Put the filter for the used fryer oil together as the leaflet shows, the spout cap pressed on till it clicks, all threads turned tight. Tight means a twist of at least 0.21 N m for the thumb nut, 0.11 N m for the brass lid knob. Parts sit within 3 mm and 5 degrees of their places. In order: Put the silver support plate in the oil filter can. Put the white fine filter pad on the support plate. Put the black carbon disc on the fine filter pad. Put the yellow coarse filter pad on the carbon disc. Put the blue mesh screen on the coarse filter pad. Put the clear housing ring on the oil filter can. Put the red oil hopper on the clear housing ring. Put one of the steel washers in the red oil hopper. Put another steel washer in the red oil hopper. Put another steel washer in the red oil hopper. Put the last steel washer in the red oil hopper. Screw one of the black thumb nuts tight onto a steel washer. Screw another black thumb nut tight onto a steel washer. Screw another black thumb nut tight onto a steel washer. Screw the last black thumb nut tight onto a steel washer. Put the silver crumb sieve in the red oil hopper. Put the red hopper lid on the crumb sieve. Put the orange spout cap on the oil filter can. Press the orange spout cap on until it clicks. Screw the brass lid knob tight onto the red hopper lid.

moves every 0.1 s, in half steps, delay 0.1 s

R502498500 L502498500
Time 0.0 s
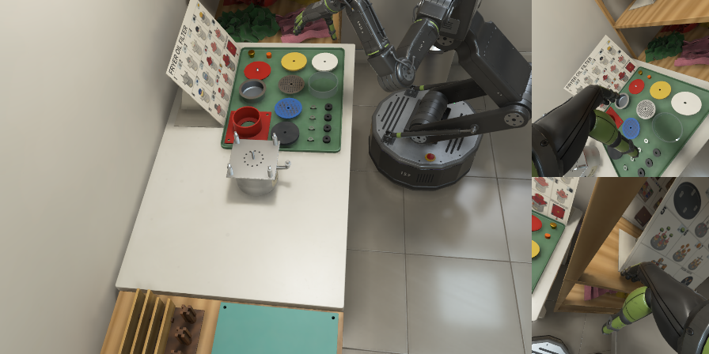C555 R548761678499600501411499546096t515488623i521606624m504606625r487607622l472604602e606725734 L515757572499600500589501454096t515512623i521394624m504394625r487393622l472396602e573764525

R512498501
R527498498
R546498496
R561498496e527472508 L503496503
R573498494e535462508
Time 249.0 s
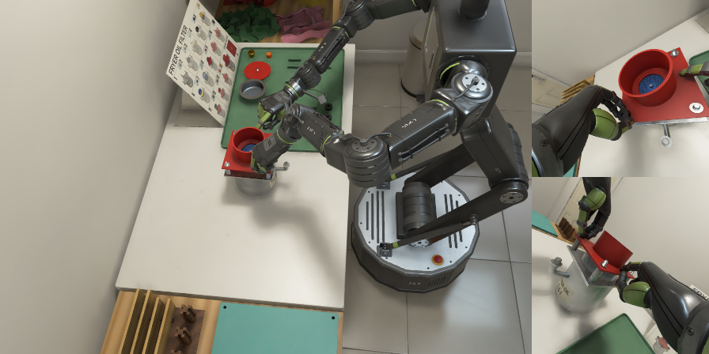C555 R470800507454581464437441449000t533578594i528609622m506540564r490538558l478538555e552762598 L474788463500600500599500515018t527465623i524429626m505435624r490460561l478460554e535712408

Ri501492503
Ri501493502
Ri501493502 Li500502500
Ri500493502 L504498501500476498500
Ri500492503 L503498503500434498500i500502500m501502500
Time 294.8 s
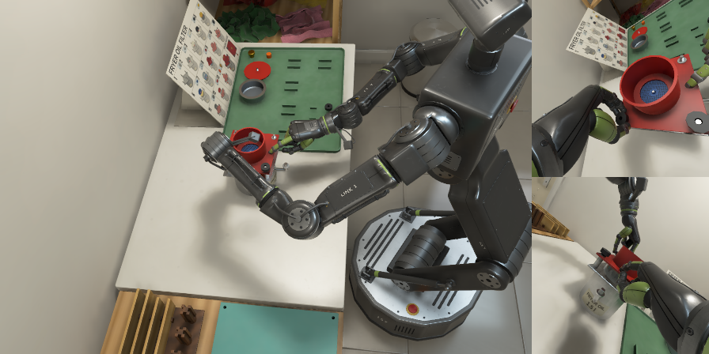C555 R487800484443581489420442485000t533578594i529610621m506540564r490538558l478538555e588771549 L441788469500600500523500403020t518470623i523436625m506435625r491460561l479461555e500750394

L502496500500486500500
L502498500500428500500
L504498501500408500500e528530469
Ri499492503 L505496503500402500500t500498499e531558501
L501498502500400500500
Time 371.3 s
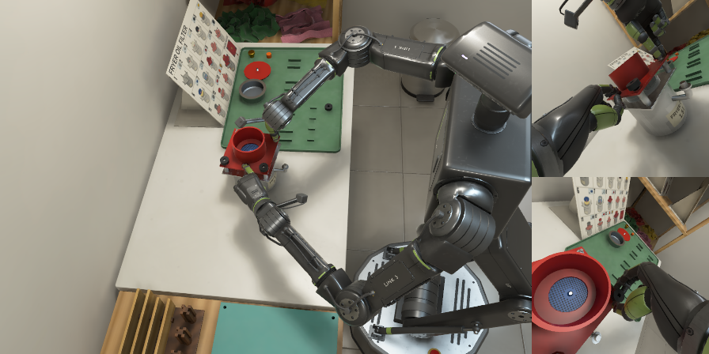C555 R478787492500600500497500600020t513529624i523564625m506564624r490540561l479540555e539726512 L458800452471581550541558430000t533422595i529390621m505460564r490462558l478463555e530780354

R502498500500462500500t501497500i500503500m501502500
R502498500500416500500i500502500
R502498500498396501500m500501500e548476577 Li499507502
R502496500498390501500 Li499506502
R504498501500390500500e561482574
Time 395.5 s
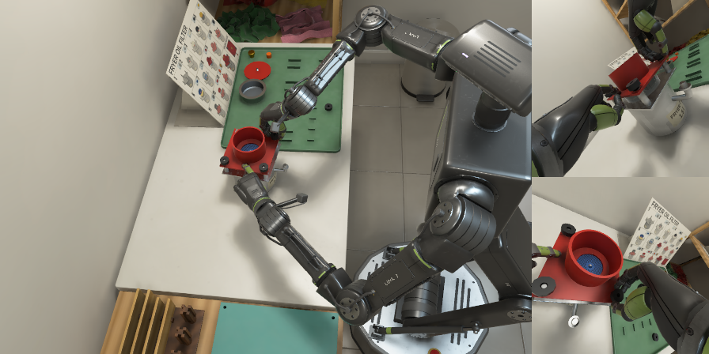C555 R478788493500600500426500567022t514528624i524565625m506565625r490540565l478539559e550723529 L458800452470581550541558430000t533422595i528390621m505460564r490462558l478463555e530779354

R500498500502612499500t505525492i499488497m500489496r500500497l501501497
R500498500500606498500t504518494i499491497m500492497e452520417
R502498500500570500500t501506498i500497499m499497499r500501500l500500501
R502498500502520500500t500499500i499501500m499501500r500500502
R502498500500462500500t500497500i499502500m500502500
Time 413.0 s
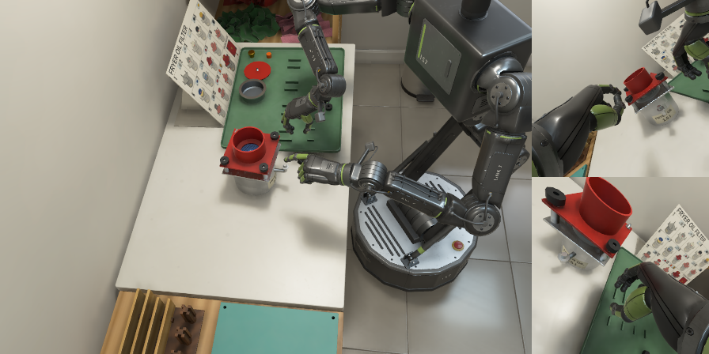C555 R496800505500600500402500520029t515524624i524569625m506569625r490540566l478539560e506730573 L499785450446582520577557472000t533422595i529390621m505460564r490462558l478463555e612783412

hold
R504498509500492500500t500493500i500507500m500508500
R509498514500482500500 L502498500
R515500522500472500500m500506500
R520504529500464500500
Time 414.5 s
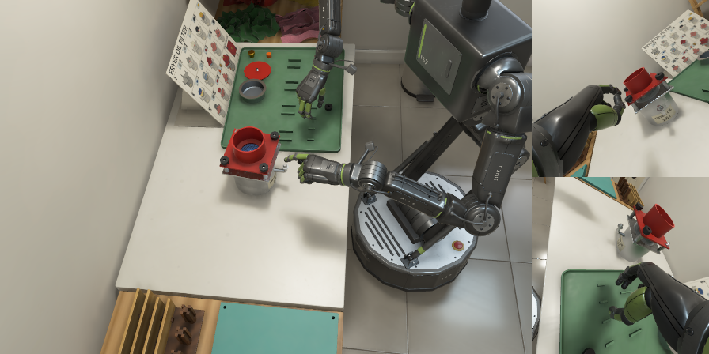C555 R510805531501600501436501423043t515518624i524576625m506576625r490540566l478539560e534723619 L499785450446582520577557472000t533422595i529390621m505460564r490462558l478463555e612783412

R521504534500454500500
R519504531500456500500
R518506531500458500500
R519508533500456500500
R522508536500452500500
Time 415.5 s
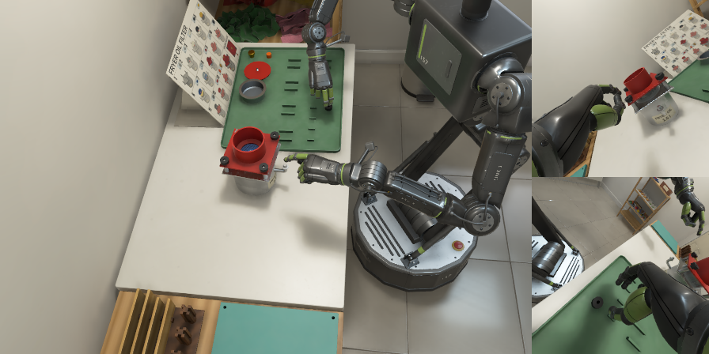C555 R520811552500600500522500402043t515518624i524576625m506576625r490540566l478539560e546722627 L499785450446582520577557472000t533422595i529390621m505460564r490462558l478463555e612783412

R512528517500458500500e471510483 Le500498500
R506524508500468500500
R505514503500480500500
R502504500
R502500500500498500500
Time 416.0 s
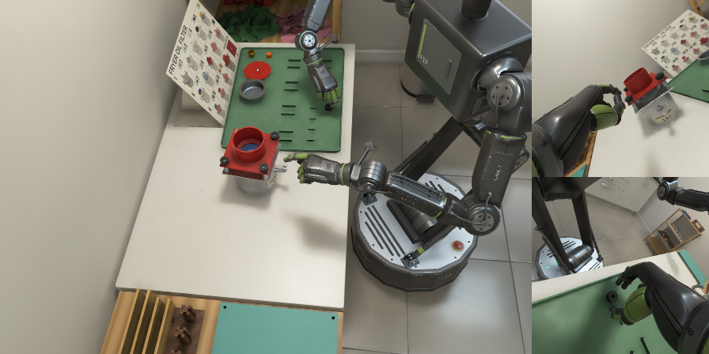C555 R523819556500600500555500416043t515518624i524576625m506576625r490540566l478539560e539724623 L499785450446582520577557472000t533422595i529390621m505460564r490462558l478463555e612783412

R502500500500498500500
R502498499
hold
hold
hold
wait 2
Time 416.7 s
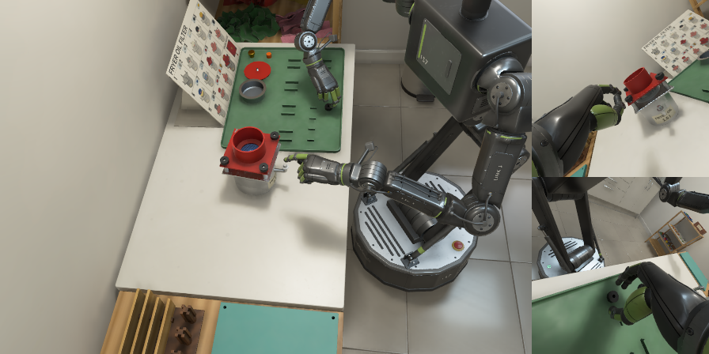C555 R523819556500600500556499417043t515518624i524576625m506576625r490540566l478539560e539724623 L499785450446582520577557472000t533422595i529390621m505460564r490462558l478463555e612783412

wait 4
R503508495
R502520490
R502524490
R504524493
R503520497501500502500
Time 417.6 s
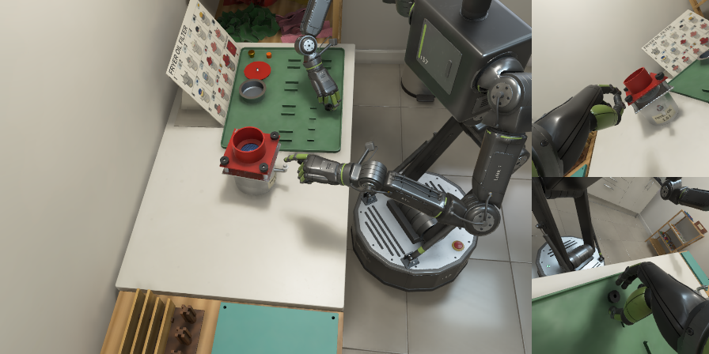C555 R523823555501600500556499417043t515518624i524576625m506576625r490540566l478539560e536725621 L499785450446582520577557472000t533422595i529390621m505460564r490462558l478463555e612783412

R503516497
R502508499
hold
hold
Rt500512500i500489500m500488500
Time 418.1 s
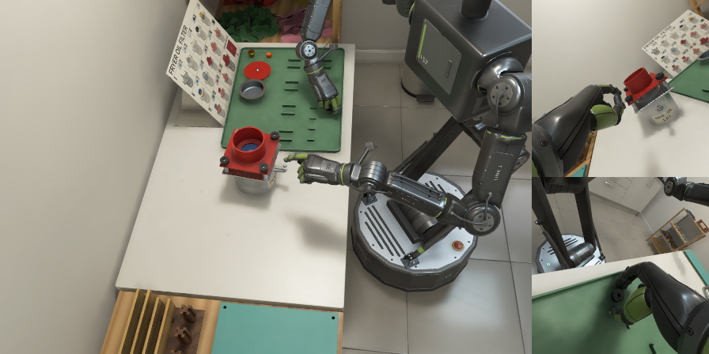C555 R523827554500600500556500417043t515518624i524576625m506576625r490540566l478539560e534727619 L499785450446582520577557472000t533422595i529390621m505460564r490462558l478463555e612783412

hold
Rt500512500i500489500m500488500
Rt500503499i499499500m500498499
Rt501513496i499496498m500495497r500501498l501500498
Rt502523492i498491497m499490495r500500497
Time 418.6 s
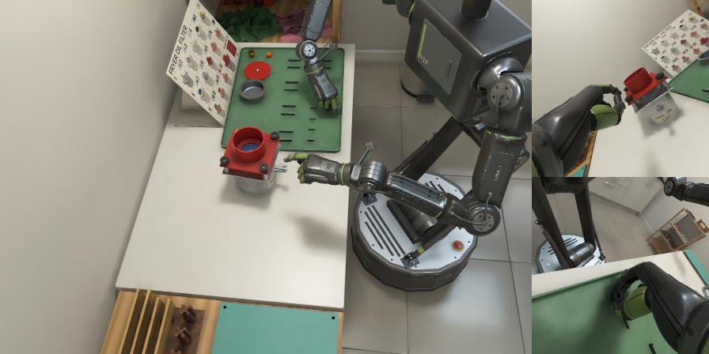C555 R523827554500600500556500417023t515527624i524566625m506565625r490540566l478539559e534727619 L499785450446582520577557472000t533422595i529390621m505460564r490462558l478463555e612783412

Rt503525491i498488496m499488495l501500497
Rt502525491i498487496m499487495r500500497
Ri498486496m500487495r500500497l500500498
Rr500500497l500500498
Rt502524491i499487496m500488495r500500497l500500498
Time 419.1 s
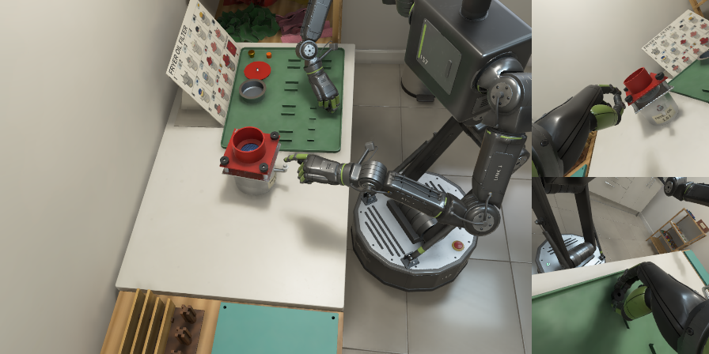C555 R523827554500600500556500417019t516530624i523565625m506564624r490540561l479540556e534727619 L499785450446582520577557472000t533422595i529390621m505460564r490462558l478463555e612783412

Rt501523492i499488497m500489496l500501498
R502498499t501521493i499489497m500490497r500501497l500501498
Rt501520493i498490497m500491496l500501498
R502498499t501518494i498491497m500491496l500501498
Rt500517495m500492497r499501498
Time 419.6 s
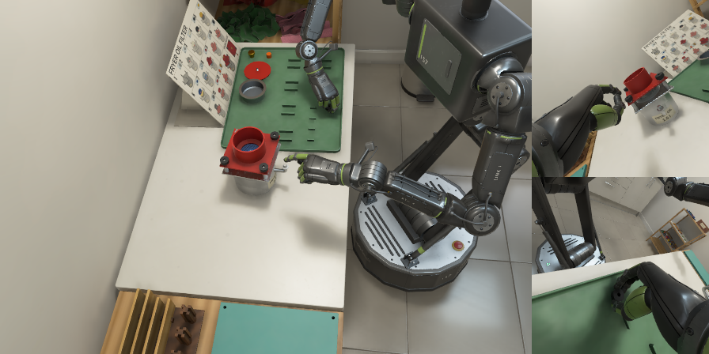C555 R523827554500600500556500417020t515530624i524565625m506564625r490541558l479541553e534727619 L499785450446582520577557472000t533422595i529390621m505460564r490462558l478463555e612783412

Rt500516495i499492497l500501499
Ri499492498r499501499
R502494499t501516495r500502499 L502498500
R502480499 L494500507500504500500
R500462498500504500500 L486502517500510500500
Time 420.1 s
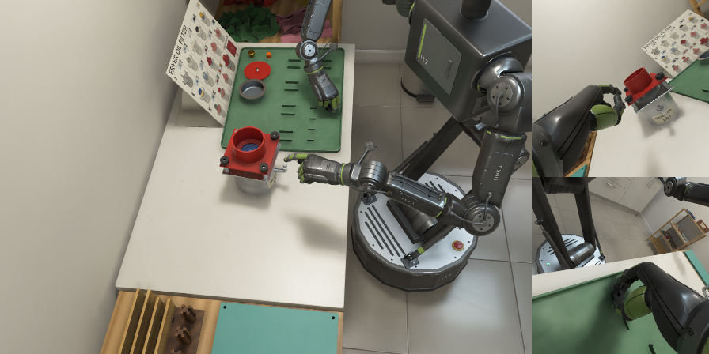C555 R523826554500600500556500417020t515530624i524565625m507565625r490542556l478542551e534727619 L499785451446582520577557472000t533422595i529390621m505460564r490462558l478463555e612783412

R495440495500512500500 L475506529500516500500
R486422489500520500500 L466512539500522500500
R469410476500528500500 L459518544500528500500
R449406462500532500500 L457524543500528502500
R428418446500534500500 L464528533501520502500
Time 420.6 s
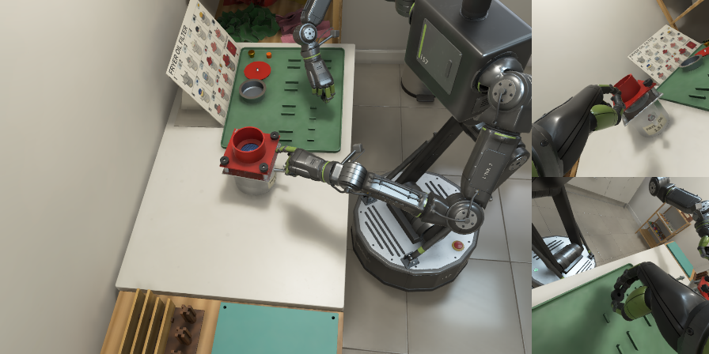C555 R518807551500600500541500409020t515530624i524565625m507565625r490543556l478542551e542722625 L490789461452582529570557457000t533422595i529390621m505460564r490462558l478463555e601778411

R414432439500536500500 L475528521502514500500
R405446433500538498500e442488460 L487520511
R401456430500538500500e432484449 L497508505
R400464427500536502500e434484441 L501502502
R399468429500536502500e437488436
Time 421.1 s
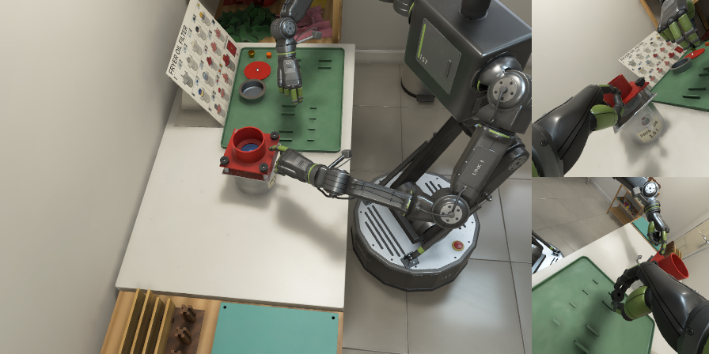C555 R492791533500600500507500400020t515530624i524565625m507565625r490543556l478542551e531719616 L484794466454582534566557451000t533422595i529390621m505460564r490462558l478463555e593776414

R399468429500538500500e440486431
R398468427502538500500e443484425 L502498499
R398470427501536502500e447482418
R397470429500536502500e452480413
R405470433500536502500
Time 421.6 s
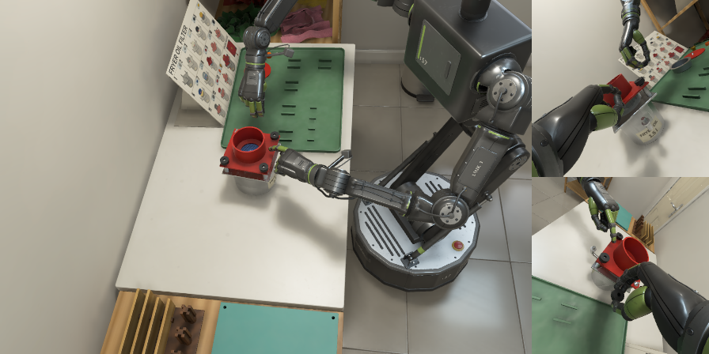C555 R464783513500600500473500404020t515530624i524565625m507565625r490543556l478542551e515715597 L484795466454582534566557451000t533422595i529390621m505460564r490462558l478463555e593777414

R416474439501532502500
R438490457501522502500
R461502473500514502500
R482508490500508502500
R496508499
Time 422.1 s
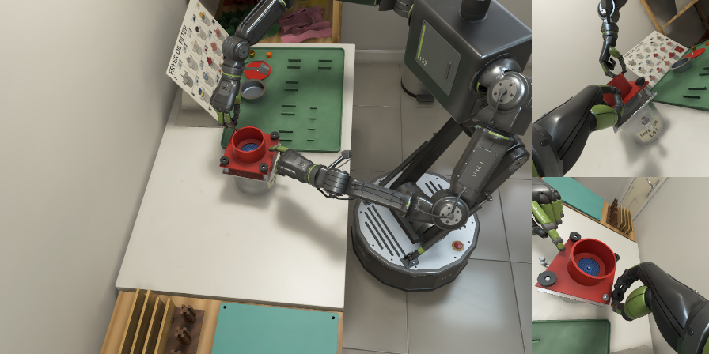C555 R446779501501600500453500412020t515530624i524565625m507565625r490543556l478542551e507714577 L484795465454582534566557451000t533422595i529390621m505460564r490462558l478463555e593777414

hold
R504502499t502516495i498491497
hold
hold
hold
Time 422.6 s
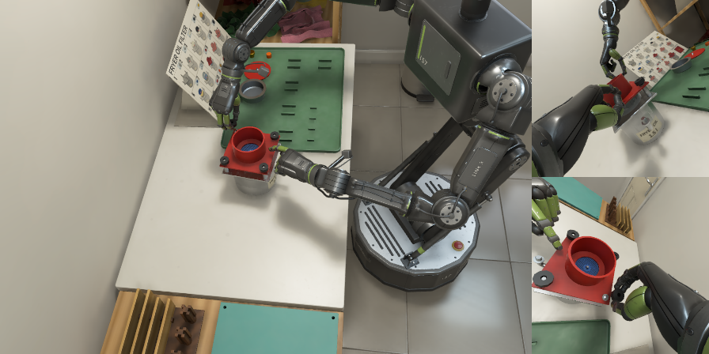C555 R445781501500600500452500412020t515530624i523565625m507565625r490543556l478542551e506714576 L484795465454582534566557451000t533422595i529390621m505460564r490462558l478463555e593777414

hold
hold
R504498501
hold
R504496501
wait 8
R509504498
R513508495498500500500
R513510495
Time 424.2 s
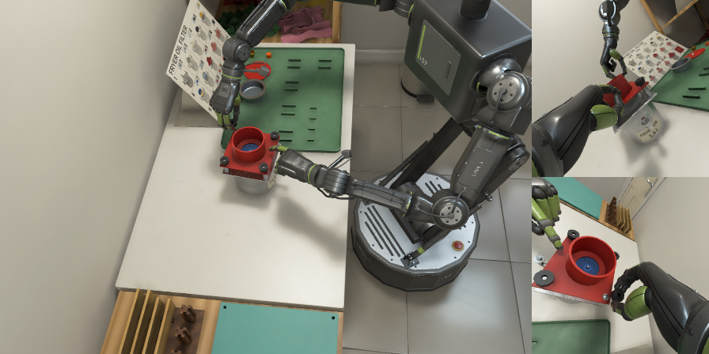C555 R446781501500600500452500412020t515530624i523565625m507565625r490543556l478542551e506714577 L484795466454582534566557451000t533422595i529390621m505460564r490462558l478463555e593777414

R511508496499500498500
R509508498
R504506499
R502502499
R502502499
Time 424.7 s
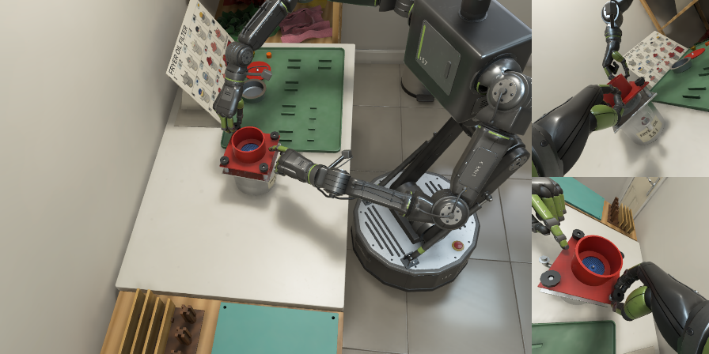C555 R448784500501600499452500412020t515530624i523565625m507565625r490543556l478542551e506716577 L484795466454582534566557451000t533422595i529390621m505460564r490462558l478463555e593777414

R504502499
R504502499
R504502501
R502502500
R502504499501500502500
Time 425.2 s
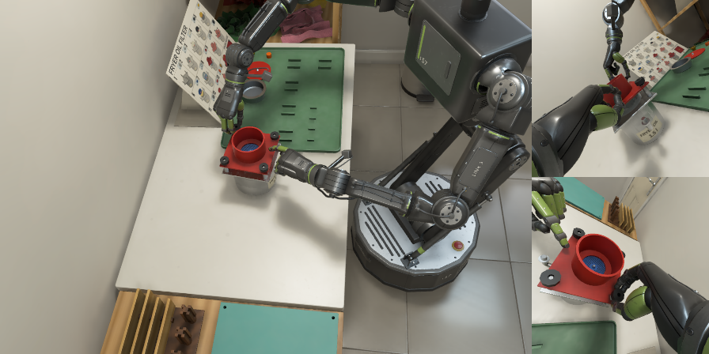C555 R448785500501600499452499412020t515530624i523565625m507565625r490543556l478542551e506717577 L484795465454582534566557451000t533422595i529390621m505460564r490462558l478463555e593777414

R505506497
R504502499501500502500
Rt501518495i499491498m499492497
hold
hold
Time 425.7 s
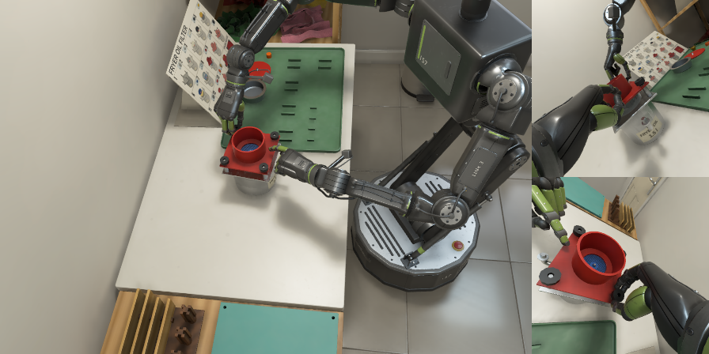C555 R448787500500600500452500412020t515529624i524565625m506564625r490543556l478542551e506717577 L484795465454582534566557451000t533422595i529390621m505460564r490462558l478463555e593777414

hold
Rt501517495i499492497
hold
Rt501515495m500493497
hold
R502500499500510500500t501516495e498486491 L502500500
R502500499500530500500t501518495m500492497 L500506502
R504500499502546500500t501520494i499491498 L497512503
R504500499502552500500m500491497e499458477 L497514503
R504500499502556499500e500480484 L498512501
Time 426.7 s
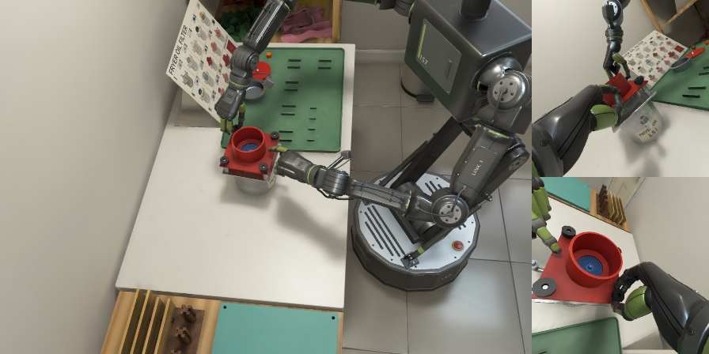C555 R448787500500600500436500423020t514529624i524564624m506564625r490543556l478542551e506710575 L484796466454582534566557451000t533422595i529390621m505460564r490462558l478463555e593777415

R504502499500558498500t503519494e496508489 L500510500
R502502499500562500500t504517495m500491497e494524488 L500508502
R502500499502570500500t504516495i498493498m500492497e493528478 L501510502
R502502499502584500500 L502512500
R502502499502596500500t502509498i499496499m500496499 L502512499
